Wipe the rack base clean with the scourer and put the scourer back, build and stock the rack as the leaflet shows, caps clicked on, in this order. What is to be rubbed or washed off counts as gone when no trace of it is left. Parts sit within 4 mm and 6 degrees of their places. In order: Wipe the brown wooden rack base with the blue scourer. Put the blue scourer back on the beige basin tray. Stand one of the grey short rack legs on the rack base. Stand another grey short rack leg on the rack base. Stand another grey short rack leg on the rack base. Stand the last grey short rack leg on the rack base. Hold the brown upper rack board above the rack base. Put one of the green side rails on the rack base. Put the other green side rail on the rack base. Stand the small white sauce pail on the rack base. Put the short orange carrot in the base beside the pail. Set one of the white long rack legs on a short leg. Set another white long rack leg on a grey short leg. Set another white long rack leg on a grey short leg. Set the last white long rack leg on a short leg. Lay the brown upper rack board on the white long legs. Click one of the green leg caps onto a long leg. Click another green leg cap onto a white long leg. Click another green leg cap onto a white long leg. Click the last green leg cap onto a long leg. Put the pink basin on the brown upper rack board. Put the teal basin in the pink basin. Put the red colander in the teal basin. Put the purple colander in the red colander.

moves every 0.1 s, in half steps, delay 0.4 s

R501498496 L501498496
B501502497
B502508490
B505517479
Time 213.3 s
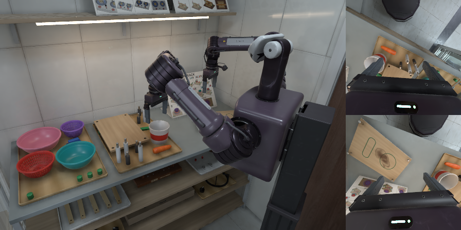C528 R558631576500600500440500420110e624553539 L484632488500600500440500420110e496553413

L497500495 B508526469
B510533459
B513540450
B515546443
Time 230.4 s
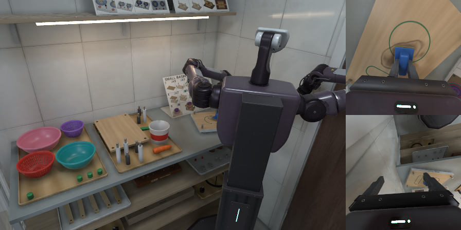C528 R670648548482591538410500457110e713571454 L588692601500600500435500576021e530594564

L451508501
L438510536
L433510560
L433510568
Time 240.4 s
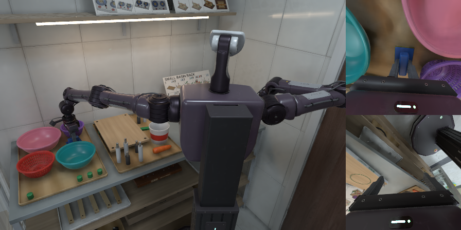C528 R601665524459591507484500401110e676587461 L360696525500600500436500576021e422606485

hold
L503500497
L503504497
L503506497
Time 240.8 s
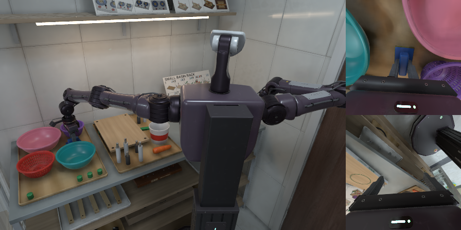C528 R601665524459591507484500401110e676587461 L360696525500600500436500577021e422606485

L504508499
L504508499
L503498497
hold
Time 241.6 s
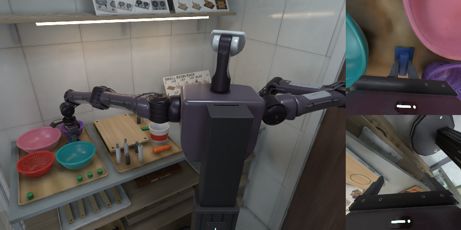C528 R601665524459591507484500401110e676587461 L361698525500600500436500577021e422607485

L502496500500500500522
hold
L503496497
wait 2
L503492497
L503476497
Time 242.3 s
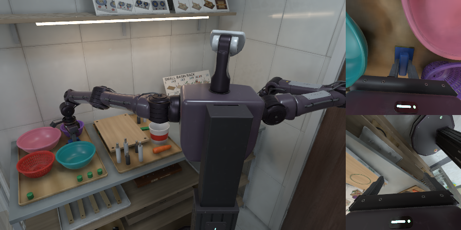C528 R601665524459591507484500401110e676587461 L361698525500600500436500577021e422607486

L504456499
L502436500
L502424498
L503434495
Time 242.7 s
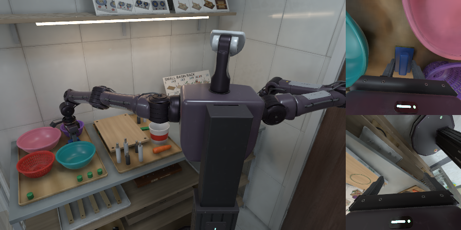C528 R601665524459591507484500401110e676587461 L361697525500600500436500577043e422606485

L505452495
L505474497
hold
hold
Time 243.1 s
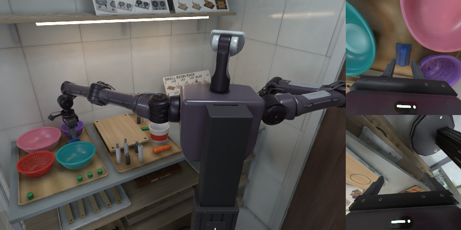C528 R601665524459591507484500401110e676587461 L360683526500600500436500577043e421600484

hold
hold
hold
hold
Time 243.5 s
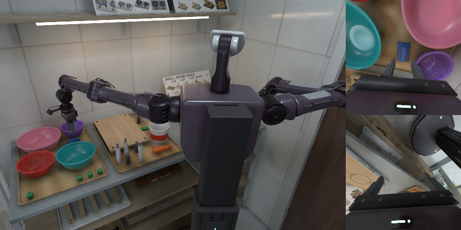C528 R601665524459591507484500401110e676587461 L361679525500600500436500577043e421598484

L505496497
hold
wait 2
B501498498
B507491491
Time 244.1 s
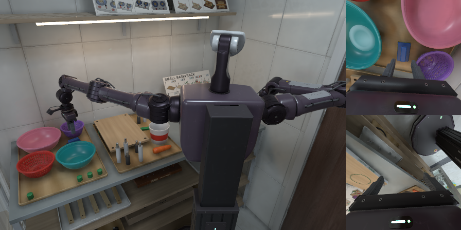C528 R601665524459591507484500401110e676587461 L361679525500600500436500577043e421598483

L506496499 B516480480
B524469468
B530460460
B533454455
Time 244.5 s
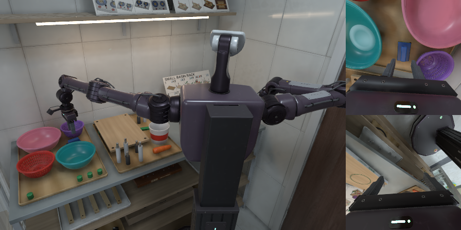C528 R601665524459591507484500401110e677587461 L362679526500600500437500577043e423598486

B534453453
B532456455
B528461461
B522470470
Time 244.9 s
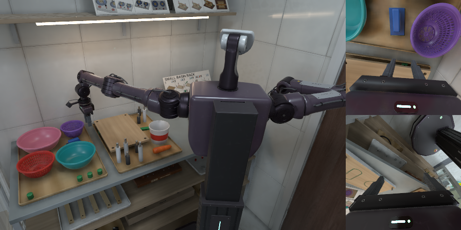C528 R625665529460591511474500404110e696587458 L387678557500600500445500583043e446598511

B515481480
hold
hold
hold
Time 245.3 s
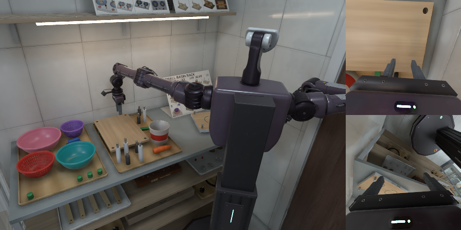C528 R656665532461591516462500408110e714587452 L423678589500600500456500590043e472598535

hold
hold
hold
hold
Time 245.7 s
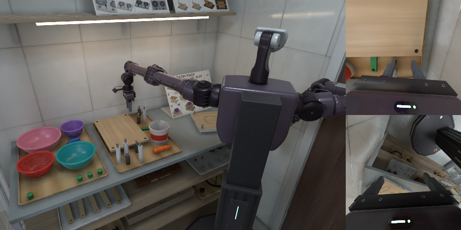C528 R660665531462591517459500409110e716587451 L429678594500600500458500591043e475598538

hold
hold
hold
L508498507503490497500
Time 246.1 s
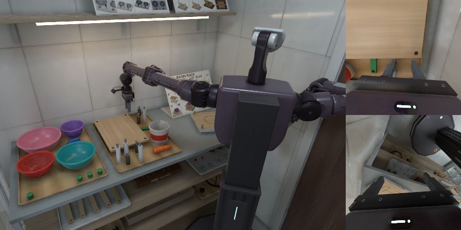C528 R661665532462591517459500409110e716587452 L429678595500600500458500591043e476598538

L514498515505482497500
L517498521507476496500
L520498524509470494500
L518500525508468492500
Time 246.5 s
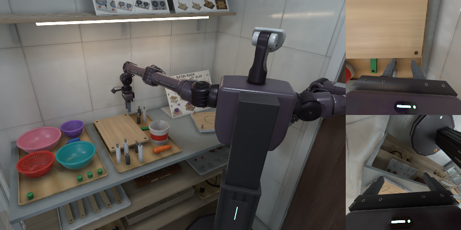C528 R660665531462591517459500409110e716587452 L429679595501600500457500590043e476598539

L518500527511468494500
L518498527511468494500
L518496525511468494500
L518498527509468494500
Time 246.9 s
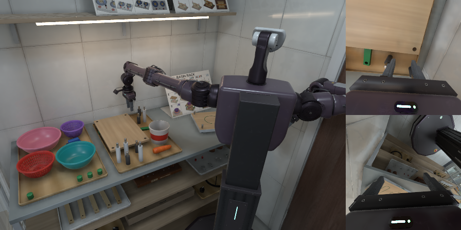C528 R660665532462591517459500409110e716587452 L432679600504600506440497580043e477599540

L518498527508468492500
L518500527510468492500
L516498527511468494500
L516498527511468494500
